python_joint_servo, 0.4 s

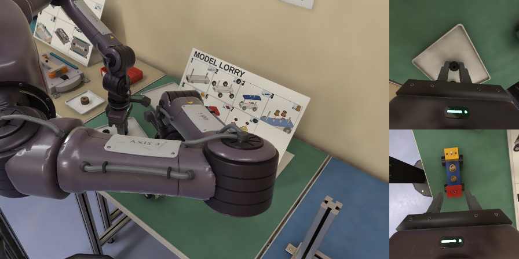R joints 94 38 -113 121 -54 -1 65, 349 -43 111, -8 31 -95, 97 25 0, 55. L joints 88 56 -125 119 -58 -18 112, 337 237 18, 0 0 -100, -59 -81 0, 24. Torso joints 829. Base. Camera 125 -615 807, 37 65 -67, 88 -47 4
right.servo_j([1.639, 0.669, -1.974, 2.114, -0.936, -0.010, 1.141])
right.gripper.move(0.055)
left.servo_j([1.535, 0.984, -2.179, 2.081, -1.008, -0.316, 1.949])
left.gripper.move(0.024)
torso.move(0.829)
base.move(0.000, 0.000, 0.000)

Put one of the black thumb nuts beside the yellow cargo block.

right.servo_j([1.495, 0.936, -1.995, 2.044, -0.677, 0.207, 0.803])
right.gripper.move(0.056)
left.servo_j([1.535, 0.985, -2.177, 2.079, -1.009, -0.312, 1.956])
left.gripper.move(0.000)
